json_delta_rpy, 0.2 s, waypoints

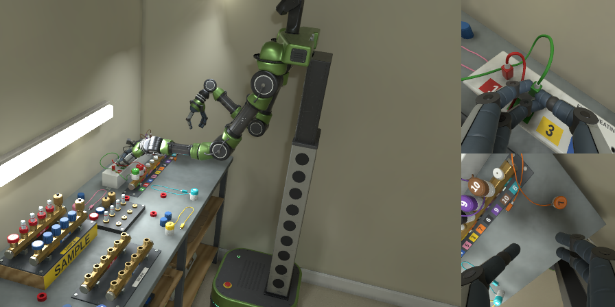R 502 -198 220, 0 0 -100, -64 -77 0, 49, tips 0 -34 145, 12 32 147, -12 33 147. L 772 177 101, 72 24 -65, 46 -87 19, 0, tips 0 4 142, 12 -15 148, -12 5 141. Base. Camera -162 2007 1119, 18 -89 -41, -96 -24 10

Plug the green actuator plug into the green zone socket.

{"right": {"position": {"x": 0.6, "y": 0.2, "z": -0.3}, "thumb": {"thumb_x": 0.0, "thumb_y": -0.2, "thumb_z": 0.0}, "index": {"index_x": 0.0, "index_y": 0.3, "index_z": 0.0}, "middle": {"middle_x": 0.0, "middle_y": 0.3, "middle_z": 0.0}}, "left": {"position": {"x": -0.4, "y": 0.5, "z": -10.8}, "rotation": {"roll": -0.2, "pitch": 0.4, "yaw": 0.0}, "thumb": {"thumb_x": 0.0, "thumb_y": -28.9, "thumb_z": -20.9}, "index": {"index_x": 0.0, "index_y": 36.1, "index_z": -20.0}, "middle": {"middle_x": 0.0, "middle_y": 15.2, "middle_z": -9.8}}}
